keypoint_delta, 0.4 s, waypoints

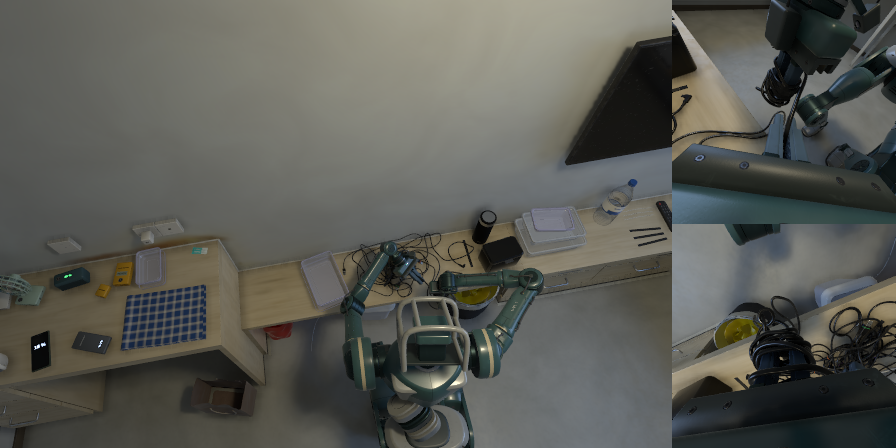R 326 1874 726, -2 99 17, -100 -2 2, 14. L 247 1848 771, 67 53 -52, -61 -1 -79, 5. Base. Camera 1998, -6 86 50, 100 7 0

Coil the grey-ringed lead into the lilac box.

R485499503472502494505503473 L501505499503490496499489488 B500500500
